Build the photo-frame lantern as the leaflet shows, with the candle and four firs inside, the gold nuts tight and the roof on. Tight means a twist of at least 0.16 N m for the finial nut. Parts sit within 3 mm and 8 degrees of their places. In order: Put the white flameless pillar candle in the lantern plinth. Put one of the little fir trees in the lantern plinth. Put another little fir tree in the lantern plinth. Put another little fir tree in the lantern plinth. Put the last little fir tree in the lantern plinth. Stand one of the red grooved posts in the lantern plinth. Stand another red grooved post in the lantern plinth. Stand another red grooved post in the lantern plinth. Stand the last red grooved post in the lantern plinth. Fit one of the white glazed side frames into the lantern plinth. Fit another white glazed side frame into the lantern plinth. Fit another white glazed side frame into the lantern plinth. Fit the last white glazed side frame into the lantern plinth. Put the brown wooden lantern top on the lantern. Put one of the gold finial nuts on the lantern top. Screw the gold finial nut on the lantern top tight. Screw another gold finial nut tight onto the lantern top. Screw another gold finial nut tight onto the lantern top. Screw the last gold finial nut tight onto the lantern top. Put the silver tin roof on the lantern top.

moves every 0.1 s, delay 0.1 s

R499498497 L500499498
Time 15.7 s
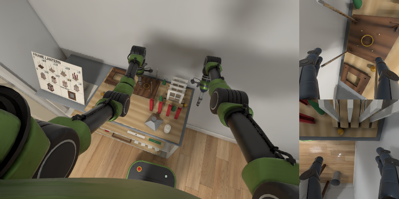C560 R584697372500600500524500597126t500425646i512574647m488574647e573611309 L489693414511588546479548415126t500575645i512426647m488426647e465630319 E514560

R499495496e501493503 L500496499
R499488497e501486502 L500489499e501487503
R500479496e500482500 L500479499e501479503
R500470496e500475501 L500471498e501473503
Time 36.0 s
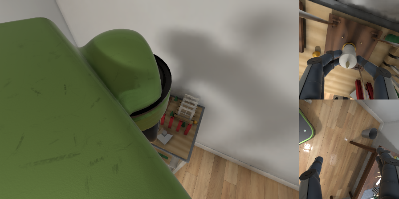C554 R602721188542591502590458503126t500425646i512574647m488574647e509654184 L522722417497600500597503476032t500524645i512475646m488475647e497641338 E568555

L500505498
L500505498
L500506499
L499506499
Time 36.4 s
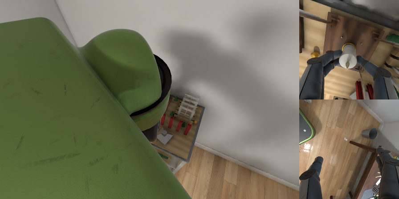C554 R602721188542591502590458503126t500425646i512574647m488574647e509654184 L522724417496600500597504476032t500524645i512475646m488475647e498641339 E568555

L499505499
hold
hold
hold
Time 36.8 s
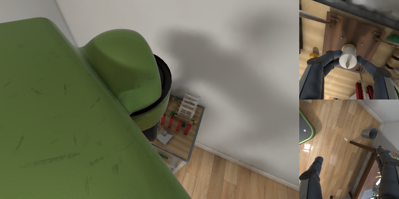C554 R602721188542591502590458503126t500425646i512574647m488574647e509654184 L522726417496600500597504476032t500524645i512475646m488475647e498640340 E568555

Lt500492498i500508498m500509498
Lt500497499i500503499m500503499
Lt500501500i500499500m500499500
Lt500502500i500498500m500498500
Lt500503500i500497500m500497500
Lt500504500i500496500m500496500
Lt500510500i500490500m500490500
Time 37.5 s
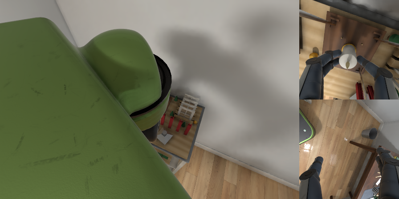C554 R603721188542591502590458503126t500425646i512574647m488574647e509654184 L522726417496600500597504476037t500527645i512473647m488473647e498640340 E568555

Li500492500m500492500
hold
hold
hold
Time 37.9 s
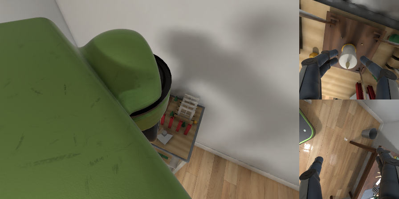C554 R603721188542591502590458503126t500425646i512574647m488574647e509654184 L522726417496600500597504476055t500536645i512465646m488465647e498640340 E568555

hold
L500497499
L500488499
L500476498i500501500m500501500
L501461498499497501500t500496500i500503500m500503500
L503449498499494502500t500497500
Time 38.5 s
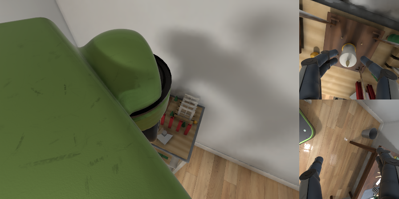C554 R602721188542591502590458503126t500425646i512574647m488574647e509654184 L522724417496600500597504476055t500536645i512465646m488465647e498641339 E568555

L509440496498490502500i500502500
L517435496498485502500t500494499i500505499m500505499
L529436495499480502500t500496500i500505500m500505500
L541442497501475502500t500496500m500505500
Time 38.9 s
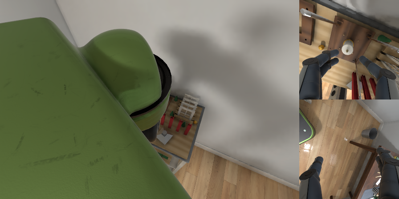C554 R603721188542591502590458503126t500425646i512574647m488574647e509654184 L524707416494600499599505485048t500533645i512467646m488468646e498644334 E568555

L554456502502471503500t500496501i500504501m500504501
L563472506503468503500i500504500m500505500
L568492509504466504500t500496500i500505500m500505500
L566510510504466504500t500495500i500505500m500505500
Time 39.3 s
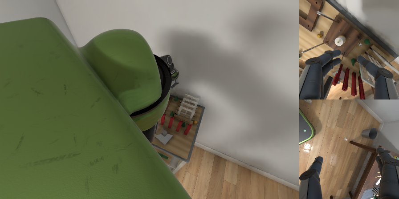C554 R603721188542591502590458503126t500425646i512574647m488574647e509654184 L539692417491600498599509514037t500528645i512473647m488473647e504644333 E568555

L552532507505472503500i500505500m500504500
L535549505506479501500t500496499i500502499m500503499
L518557503507488500500t500498500i500502500m500502500
L506557502506495499500t500496499i500503499m500503499
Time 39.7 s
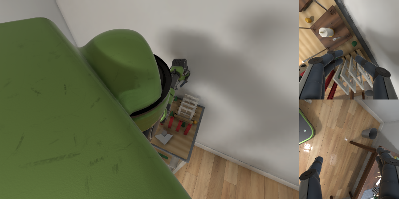C554 R602721188542591502590458503126t500425646i512574647m488574647e509654184 L557699420488599498589511545028t500523645i512478646m488478647e512642334 E568555

L500551502505500499500t500500501i500501501m500500501
L498542502503502498500
L498528501
L499514500501502499500t500502500
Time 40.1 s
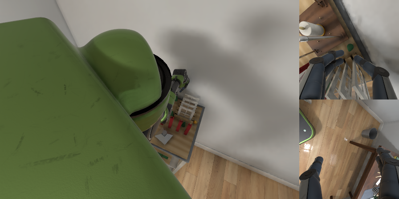C554 R602721188542591502590457503126t500425646i512574647m488574647e509654185 L559715421489599503587508549024t500521645i512479647m488479647e514641334 E568555

L499505500
Lt500502500
hold
hold
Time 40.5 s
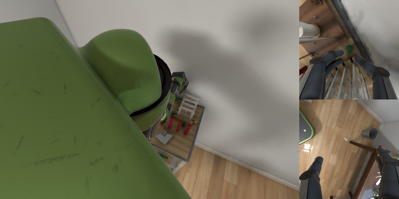C554 R602721188542591502590458503126t500425646i512574647m488574647e509654185 L559719421490599505588506547026t500522645i512479647m488479647e513641334 E568555

L499509500
L499519500
L499527500499499501500
L499528500
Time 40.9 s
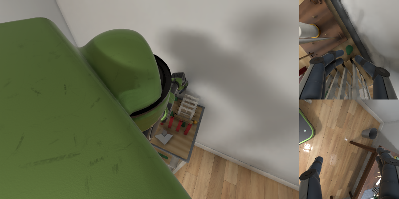C554 R602721188542591502590458503126t500425646i512574647m488574647e509654185 L559721422490599505588506547026t500522646i512479647m488479647e514641335 E568555

L499524501
L499519501
L500512501
hold
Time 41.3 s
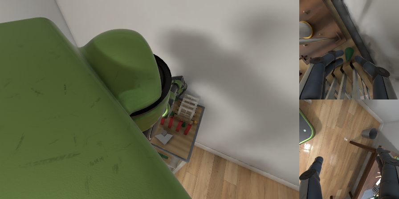C554 R602721188542591502590458503126t500425646i512574647m488574647e509654185 L559730422490599504588507547026t500522646i512479647m488479647e516638339 E568555

hold
Lt500496500i500505500m500505500
Lt500495500i500506500m500506500
Lt500495500i500506500m500506500
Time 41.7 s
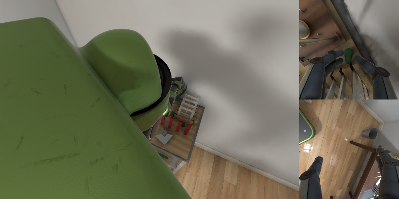C554 R603721188542591502590458503126t500425646i512574647m488574647e509654185 L559731422490599505588507547025t500521646i512480647m488479647e516637341 E568555

Lt500495500i500506499m500506499
Lt500495500i500506499m500506499
Lt500495500i500506500m500506500
Lt500499500i500505500m500505500
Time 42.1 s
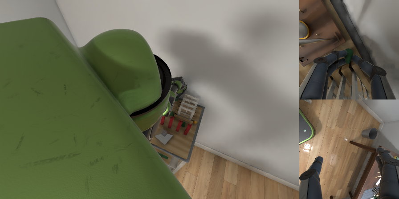C554 R602721188542591502590458503126t500425646i512574647m488574647e509654184 L559731422490599505588507548011t500515646i512487647m488486647e516637340 E568555

L499499498t500496498i500502499m500502499
Lt500492496i500505497m500505497
Lt500488494i500507496m500507496
Lt500490496
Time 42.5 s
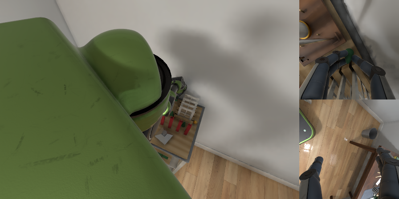C554 R602721188542591502590458503126t500425646i512574647m488574647e509654184 L559732422489599504587507548008t500514645i512488647m488488647e516636341 E568555

Lt500490496i500508497
Lt500491497m500508497
hold
hold
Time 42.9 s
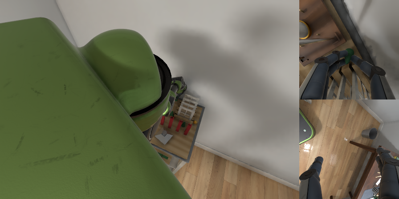C554 R602721188542591502590458503126t500425646i512574647m488574647e509654184 L558732422489599504587507548007t500513645i512488646m488488646e516636340 E568555

L499489499
L499479499
L500465498499501500500
L500454497498501501500
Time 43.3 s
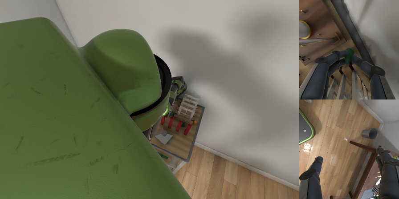C554 R602721188542591502590458503126t500425646i512574647m488574647e509654184 L558730422490599504587507548007t500513645i512488646m488488646e515638339 E568555

L500443496498502501500
L500435495498503502500
L498430496499504501500
L496428497500506501500
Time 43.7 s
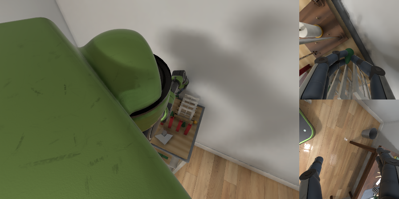C554 R602721188542591502590458503126t500425646i512574647m488574647e509654184 L559714421489599503588508546007t500512645i512488646m488488646e513641334 E568555

L489428499500508500500
L481430501501510500500
L468438504501512500500
L456449506501514500500
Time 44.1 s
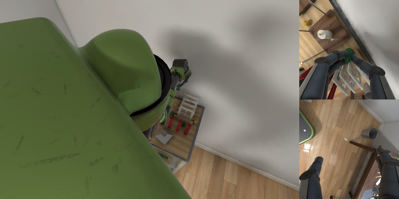C554 R602721188542591502590458503126t500425646i512574647m488574647e509654184 L556692421489599504591508540007t500512645i512488646m488489646e511643333 E568555

L444469509501516500500
L437488511501517500500
L436510511500516500500
L439527510500515501500
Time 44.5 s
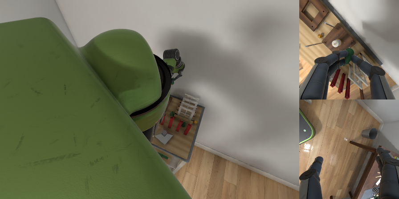C554 R602721188542591502590458503126t500425646i512574647m488574647e509654184 L541680424490599508597508525007t500512645i512488646m488489646e505643334 E568555

L448542507500513501500
L457552505500512501500
L469556503500510500500
L479556502500509500500
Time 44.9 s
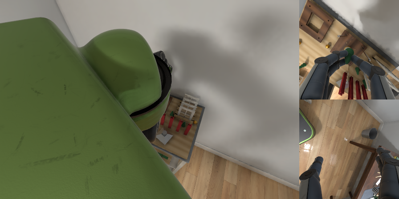C554 R603721188542591502590457503126t500425646i512574647m488574647e509654184 L524691427491599509599508509007t500512645i512488646m488489646e499643335 E568555

L487551501500507500500
L492545501499506500500
L496535500
L498526500500503500500
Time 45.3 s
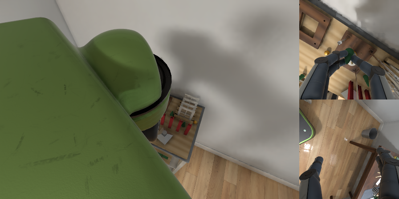C554 R603721188542591502590458503126t500425646i512574647m488574647e509654184 L519708428492599509600508501007t500512645i512488646m488489646e497642337 E568555

L499516499500502500500
hold
hold
hold
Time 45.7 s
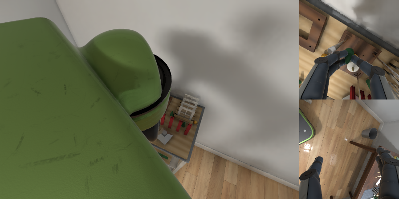C554 R603721187542591502590458503126t500425646i512574647m488574647e509654184 L518715428492599508600508498007t500512645i512488646m488489646e497641339 E568555

hold
L499506498
L500513498499500500500
L500518498
L500519499
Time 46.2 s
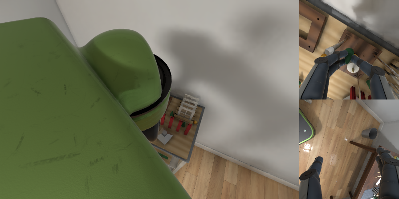C554 R602721188542591502590458503126t500425646i512574647m488574647e509654184 L518717428492599508600508498007t500512645i512488646m488489646e497641340 E568555

L500517498499500500500
L500514498
L500510499499500499500
L500507499
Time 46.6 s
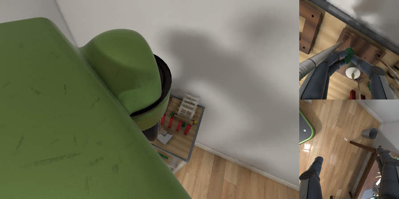C554 R603721188542591502590458503126t500425646i512574647m488574647e509654184 L518723428492599507600508498007t500512645i512488646m488489646e497639343 E568555

L499505499
L499504499
L499506499
L499508498
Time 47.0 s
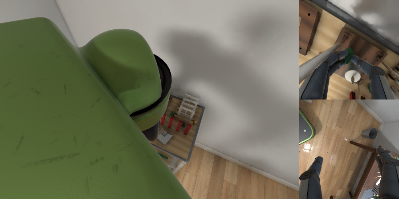C554 R602721188542591502590458503126t500425646i512574647m488574647e509654184 L518725428493600506600508497007t500512645i512488646m488489646e497637345 E568555

hold
hold
hold
hold
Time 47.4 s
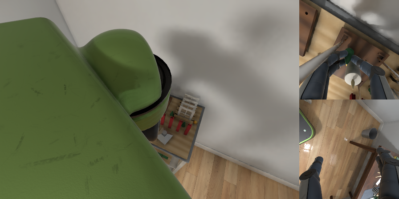C554 R602721188542591502590458503126t500425646i512574647m488574647e509654184 L518727428493600506600508497007t500512645i512488646m488489646e497636346 E568555

Lt500493497i500506498m500505498
Lt500498499i500502499m500502499
Lt500501500i500499500m500499500
Lt500502500i500498500m500498500
Lt500503500i500497500m500496500
Lt500504500i500496500m500495500
L500499499t500508500i500492500m500492500
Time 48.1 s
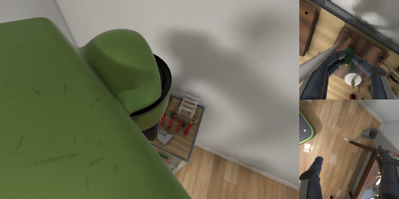C554 R603721188542591502590458503126t500425646i512574647m488574647e509654184 L518728428493600506600508497011t500515645i512486647m488487646e497636346 E568555

Lt500506500
Li500496500
hold
hold
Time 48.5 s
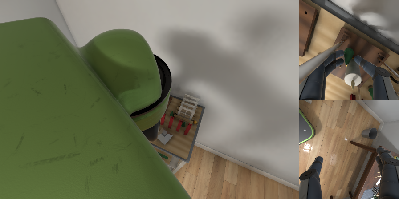C554 R603721188542591502590458503126t500425646i512574647m488574647e509654184 L518728428493600506600508497026t500522645i512479647m488479646e497636346 E568555

hold
L499497499
L499488499
L499477499500501501500
L499463498501504501500
L498452496502508503500
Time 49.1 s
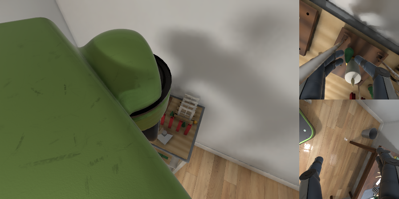C554 R602721187542591502590458503126t500425646i512574647m488574647e509654184 L518725428493600506600508497026t500522645i512479647m488479646e497637344 E568555

L493443491504514504500
L487438484506520507500
L479439476508525509500
L471442470510528510500
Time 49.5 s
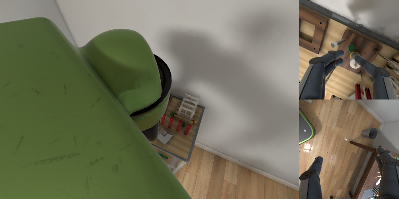C554 R602721187542591502590458503126t500425646i512574647m488574647e509654184 L517709426490599511598512485026t500522645i512479647m488479646e497642337 E568555

L464450463513531512500
L457458458516534515500
L451470455518537517500
L447481453518539520500
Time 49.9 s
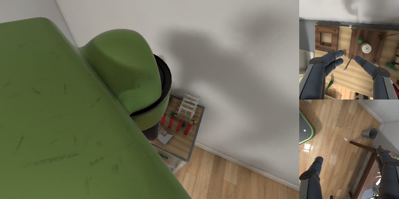C554 R602721188542591502590458503126t500425646i512574647m488574647e509654184 L507693417485595529587527458026t500522645i512479647m488479646e494650323 E568555

L445492453515540521500
L443500454512541523500
L442505455508541524500
L441508456503542525500
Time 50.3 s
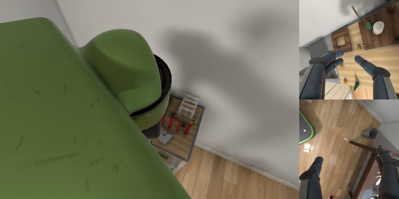C554 R603721188542591502590458503126t500425646i512574647m488574647e509654185 L490688404483583553555552435026t500522645i512479647m488479646e491655303 E568555

L442508457497542525500
L442509458491541525500
L444511459486540524500
L446514460481539522500
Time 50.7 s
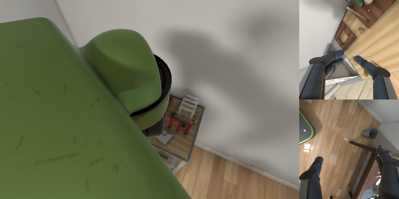C554 R603721188542591502590458503126t500425646i512574647m488574647e509654185 L472690391488579560507561421026t500522645i512479647m488479646e492657290 E568555

L449520461476539518500
L452527462472538514500
L456536465471536509500
L461544468471533505500
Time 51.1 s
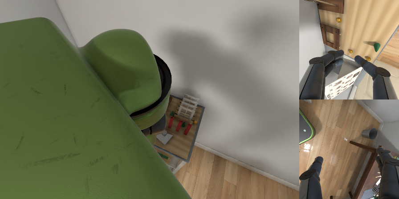C554 R603721188542591502590458503126t500425646i512574647m488574647e509654185 L456696379494589546461540417026t500522645i512479647m488479646e492657288 E568555

L468547473474528501500
L476547479477524499500
L484543486480520498500
L491536492483516499500
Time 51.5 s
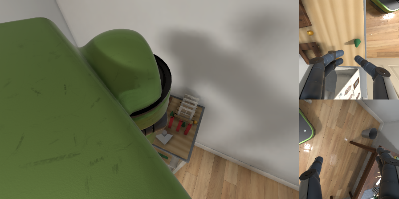C554 R603721188542591502590457503126t500425646i512574647m488574647e509654185 L446710370502598520434516426026t500522645i512479647m488479646e490657293 E568555

L495524496489511499500
hold
hold
hold
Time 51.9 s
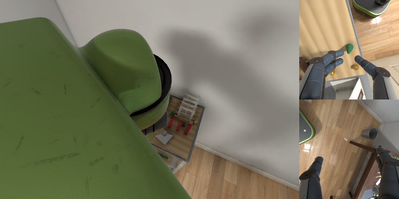C554 R603721188542591502590457503126t500425646i512574647m488574647e509654184 L444719367506600504424507435026t500522645i512479647m488479646e488656297 E568555

hold
hold
L500500499
L500501500
hold
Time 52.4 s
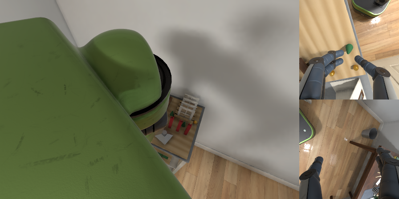C554 R603721188542591502590457503126t500425646i512574647m488574647e509654185 L444719368505600504424507436026t500522645i512479647m488479646e488656298 E568555

L500501500
hold
hold
hold
L500509499
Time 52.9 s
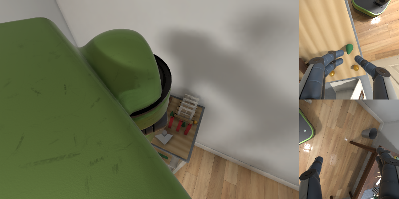C554 R603721188542591502590457503126t500425646i512574647m488574647e509654185 L444720368505600504424507436026t500522645i512479647m488479646e488656298 E568555

L500518500
L501526500
L501527500
L501524499
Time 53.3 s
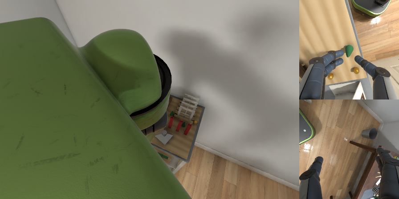C554 R603721188542591502590457503126t500425646i512574647m488574647e509654185 L444725368506600504424507435026t500522645i512479647m488479646e487656298 E568555

L500519499
hold
L500505499
hold
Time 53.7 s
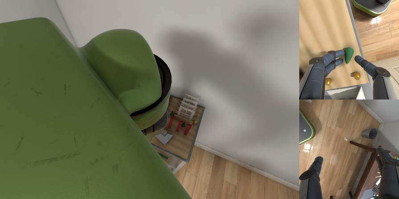C554 R603721188542591502590457503126t500425646i512574647m488574647e509654185 L444731368506600504424507436026t500522645i512479647m488479646e487656299 E568555

Lt500497500i500504500m500503500
Lt500496500i500505500m500504500
Li500505500
Lt500496501i500505500m500504501
Lt500496501i500505500m500504501
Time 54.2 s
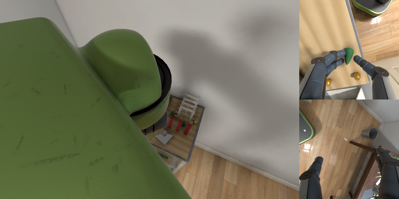C554 R603721188542591502590457503126t500425646i512574647m488574647e509654185 L444731368505600504424507436019t500519645i512483647m488482646e487656299 E568555

Lt500496500i500505500m500504500
Lt500495500i500505500m500506500
Lt500494500i500505500m500506500
Lt500499500i500502500m500506500
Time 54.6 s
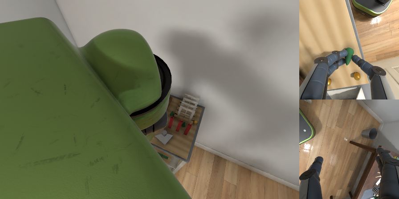C554 R603721188542591502590457503126t500425646i512574647m488574647e509654185 L444731368505600504424507436010t500515646i512488647m488486647e487656299 E568555

Lt500497499i500503499m500502499
Lt500493496i500506497m500505497
Lt500490495i500507496m500506496
Lt500492496i500505497m500505497
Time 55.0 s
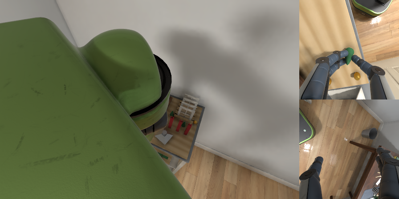C554 R603721188542591502590457503126t500425646i512574647m488574647e509654185 L444731368505600504424507436008t500514646i512490647m488488647e487656299 E568555

Lt500492497i500506498m500507497
hold
Lm500508497
hold
